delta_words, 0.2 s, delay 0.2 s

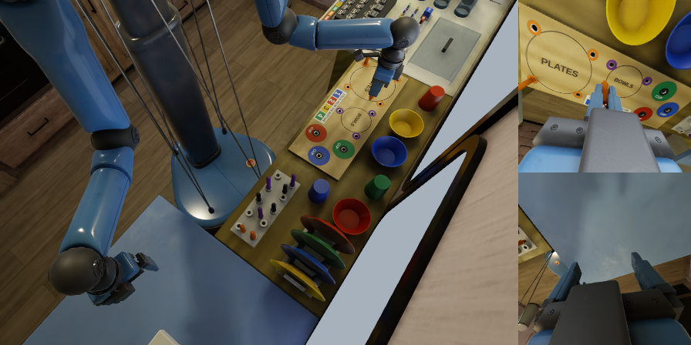R -312 728 52, 0 100 0, -75 0 -66, 94. L 347 797 636, -1 100 0, -39 -1 -92, 12. Base. Camera 1671, -3 91 40, 100 3 0

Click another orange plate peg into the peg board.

R right 0 L right 77 down 12 away 71 cw 1 close 12 B500500500
